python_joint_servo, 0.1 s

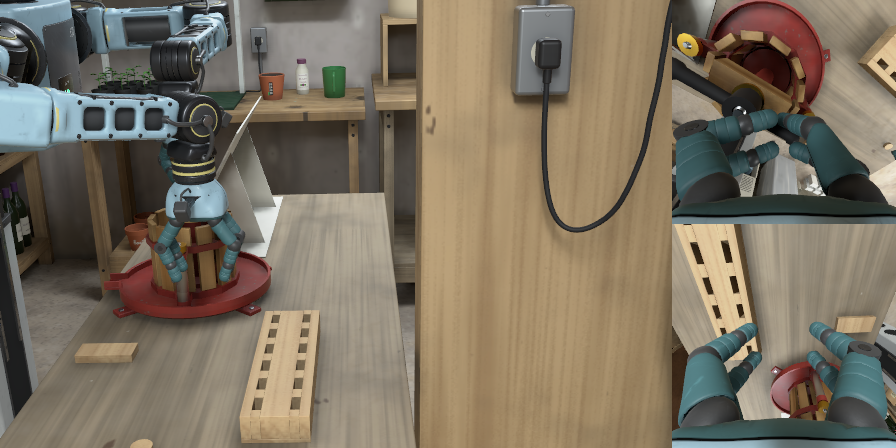R joints 69 87 -82 126 81 -81 -133, 363 -340 170, 0 0 -100, -99 13 0, 53, tips 18 -35 131, 19 34 131, -19 35 131, -19 -34 131. L joints 92 3 -95 105 90 -85 -141, 319 -79 213, 0 1 -100, 47 -88 0, 0, tips 1 -1 132, 19 -13 105, -19 -12 106, -19 13 106. Torso joints 750. Base. Camera 492 -1395 596, 6 94 -33, 100 -7 -3
right.servo_j([1.205, 1.512, -1.426, 2.197, 1.422, -1.405, -2.318])
right.gripper.move(0.053)
right.move_thumb(0.018, -0.035, 0.131)
right.move_index(0.019, 0.034, 0.131)
right.move_middle(-0.019, 0.035, 0.131)
right.move_ring(-0.019, -0.034, 0.131)
left.servo_j([1.605, 0.059, -1.667, 1.826, 1.575, -1.477, -2.461])
left.gripper.move(0.000)
left.move_thumb(0.001, -0.001, 0.132)
left.move_index(0.019, -0.013, 0.105)
left.move_middle(-0.019, -0.012, 0.106)
left.move_ring(-0.019, 0.013, 0.106)
torso.move(0.750)
base.move(0.000, 0.000, 0.000)

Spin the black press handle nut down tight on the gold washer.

right.servo_j([1.205, 1.510, -1.425, 2.198, 1.422, -1.407, -2.315])
right.move_middle(-0.019, 0.036, 0.131)
left.servo_j([1.608, 0.095, -1.669, 2.009, 1.558, -1.469, -2.314])
left.move_thumb(0.000, 0.001, 0.133)
left.move_middle(-0.019, -0.013, 0.106)
